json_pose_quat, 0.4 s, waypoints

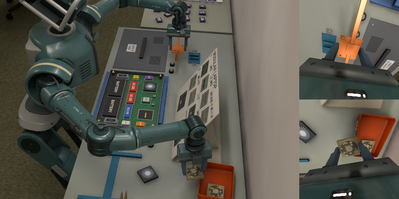R 569 -334 80, 6 2 -100, 96 27 7, 58. L 457 442 80, 2 -1 -100, -100 -2 -2, 61. Base. Camera 517 -1331 1220, -8 76 -64, 99 12 2
{"right": {"position": [0.569, -0.334, 0.080], "rotation": [0.020, 0.605, 0.795, 0.027], "gripper": 0.058}, "left": {"position": [0.457, 0.442, 0.080], "rotation": [0.005, -0.714, 0.700, -0.010], "gripper": 0.061}, "base": [0.000, 0.000, 0.000]}

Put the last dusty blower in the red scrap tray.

{"right": {"position": [0.655, -0.326, 0.074], "rotation": [0.028, 0.730, 0.683, 0.022], "gripper": 0.055}, "left": {"gripper": 0.051}}
